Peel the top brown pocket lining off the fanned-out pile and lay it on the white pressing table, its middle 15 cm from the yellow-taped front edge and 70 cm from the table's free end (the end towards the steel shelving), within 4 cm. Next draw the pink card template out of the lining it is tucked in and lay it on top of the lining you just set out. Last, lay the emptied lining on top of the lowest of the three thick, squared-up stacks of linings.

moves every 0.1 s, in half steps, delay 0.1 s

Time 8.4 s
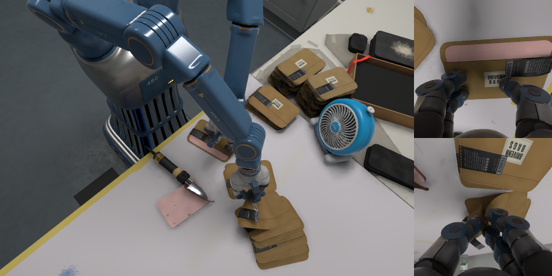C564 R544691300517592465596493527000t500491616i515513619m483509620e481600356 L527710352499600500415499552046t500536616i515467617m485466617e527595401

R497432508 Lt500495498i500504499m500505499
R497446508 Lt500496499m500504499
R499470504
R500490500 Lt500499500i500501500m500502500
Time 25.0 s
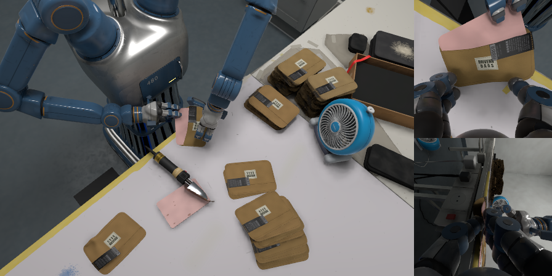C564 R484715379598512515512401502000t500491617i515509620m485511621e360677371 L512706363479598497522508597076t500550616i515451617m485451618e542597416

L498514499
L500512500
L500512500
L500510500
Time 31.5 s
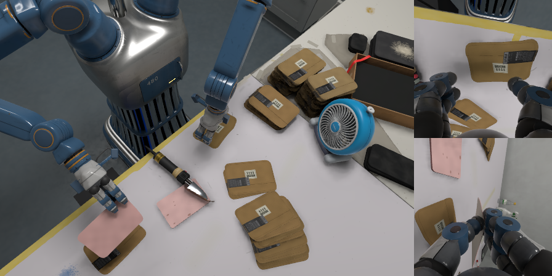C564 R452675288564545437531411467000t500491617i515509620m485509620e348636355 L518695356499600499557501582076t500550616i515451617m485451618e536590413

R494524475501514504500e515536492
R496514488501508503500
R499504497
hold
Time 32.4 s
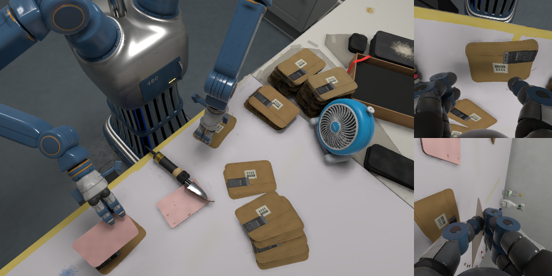C564 R451679283557547432530412464000t500491617i515509620m485509620e351642352 L518695356499600499557501582076t500550616i515451617m485451618e536590412

R489560496500494500500
R487568500500492500500e500538519
R488570504
R491566508500498500500
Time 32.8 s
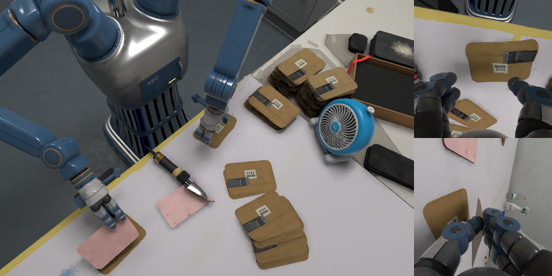C564 R449693282560547435532412465000t500491617i515509620m485509620e351648355 L518695356499600499557501582076t500550616i515451617m485451618e536590412

R494556506
R494546506
R494534506
R496524505
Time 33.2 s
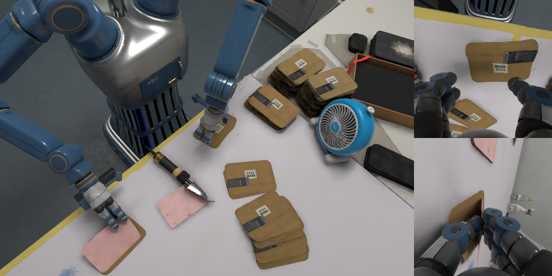C564 R447705284560547435532412465000t500491616i515509620m485509620e352657359 L518695356499600499557501582076t500550616i515451617m485451618e536590412

R497514501
hold
hold
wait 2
R500498500t500510493 L500508500t500497500i500503500m499502500
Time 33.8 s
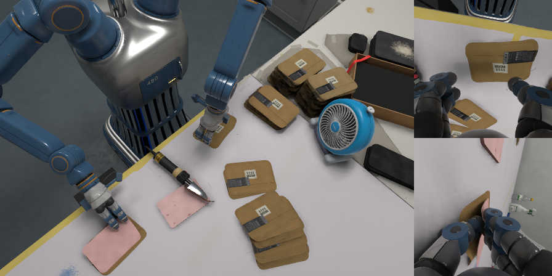C564 R447708284560547435532412465000t500491616i515509620m485509620e353659360 L518695356499600499557501582076t500550616i515451617m485451618e536590412

R500496500t500503496i500497498m500497498 L497518501t500492500i500508500m499508500
Rt500491499i500508499m500508499 L497522501500502500500t500488500i500512500m500511500e504518493
R500496500t500484500i500515498m500515498 L498522499t500488500i500512500m500512500e504518493
Rt500484501i500517498m500516498 L498522499500502500500t500499500i500501500m500501500e501516492
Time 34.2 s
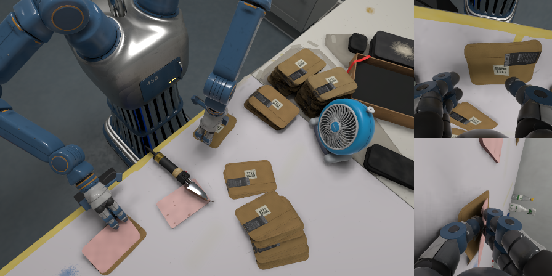C564 R447707284560547435532412465000t500490615i515510620m484510620e353658360 L518698356499600499557501582064t500543616i515457618m485457618e537592411

Rt500485500i500514500m500514500 L497520501t500496499i500503499m500504499e500514494
R497508503t500483500i500508499m500508499 L498520499500502500500t500496500i500505500m500505500
R494508504t500483500 L500520500t500497500i500503500m500503500
R485510512t500484501e492514523 L500518500t500495499i500504499m500504499
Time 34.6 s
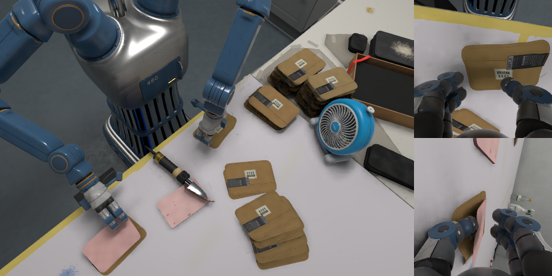C564 R448705284560547436532412466021t500480614i515524618m484524618e353657359 L518703356499600499558501581052t500537616i515463617m485463617e537596410

R476508521t500485501i500501500 L498514499501502498500t500499500i500501500m500501500
R467498529t500487502 L498512499t500497499i500503499m500503499
R466482533 L498512499t500500501i500501500m500502500
R470454532 L500514500t500498500i500501500
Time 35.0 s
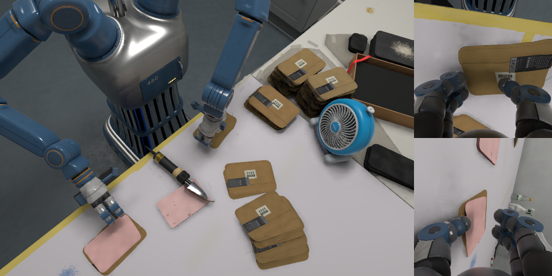C564 R444704288560548436533412465035t500468615i515525617m484525617e349655363 L518707356500600500559501581046t500534615i515466617m485465617e536598408

R476430528t500505501 L500514500t500501501
R482426521t500509500e474442514 L500512500t500501500
R487428513t500509500 L500510500t500501500
R492438510t500506500
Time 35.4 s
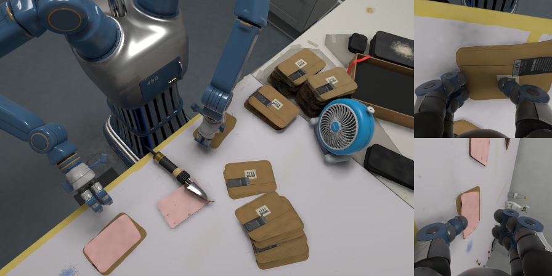C564 R438691294560547435532412465036t500467616i515525617m484526617e342644368 L518710356500600499559501581045t500534616i515467617m485467617e536600407

R496452507
R497474501
R500492500
hold
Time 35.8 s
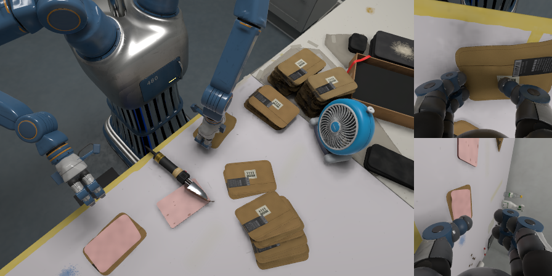C564 R437680295560547435532412465030t500472616i515525617m484526617e340634368 L518710356500600500559500581044t500534616i515467617m485467617e536600407

hold
Lt500498500i500502500m500502500
Lt500496500i500504500m500504500
L499506502m500504500
Lt500496500i500504500m500504500
Lt500501500i500504500m500504500
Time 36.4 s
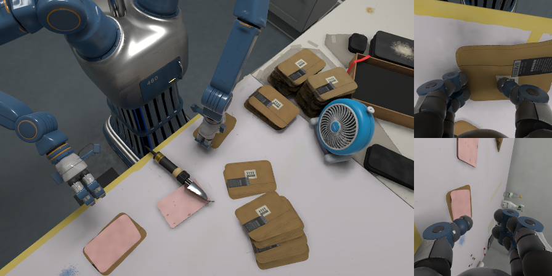C564 R437680295560547435532412465030t500473616i515525617m484526617e340634368 L518710356500600500559500581040t500532615i515469617m485470617e536600407

Li500504500m500504500
Li500504500m500504500
Li500504500m500504500
Lt500502501i500504500m500505500
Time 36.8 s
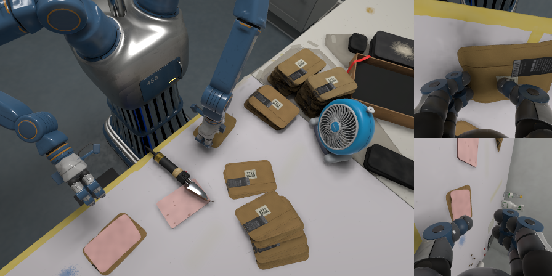C564 R437680295560547435532412465030t500473616i515525617m484526617e340634368 L518710356500600500559500581036t500532615i515473617m485474617e536600407

Li500504500
Li500504500m500505500
Li500504500m500505500
Li500505500m500505500
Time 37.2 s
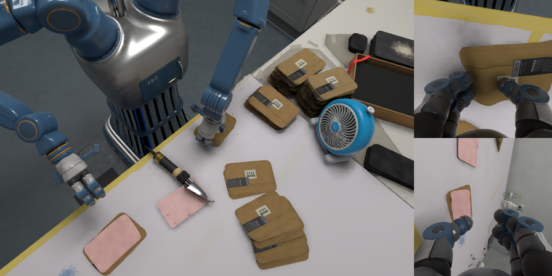C564 R437680295560547435532412465030t500473616i515525617m484526617e340634368 L517710356500600500559500581032t500533615i515477617m485479617e536600407

Li500505500m500505500
Li500505500m500505500
Li500505500m500505500
Li500505500m500507503
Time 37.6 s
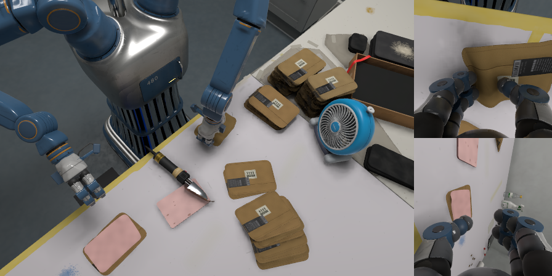C564 R437680295560547435532412465030t500473616i515525617m484526617e340634368 L517710356500600500559500581027t500533615i515482617m485484618e536600407

Li500506501m500507502
Li500507502m500507500
Li500507501m500505499
Li500507500
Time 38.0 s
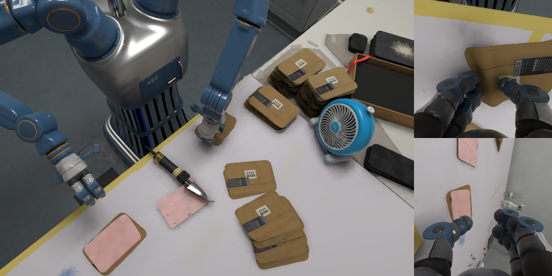C564 R437680295560547435532412465030t500473616i515525617m484526617e340634368 L517710356500600499559501581021t500534616i515488619m485491620e536600407

Li501500500
Li500498500
hold
hold
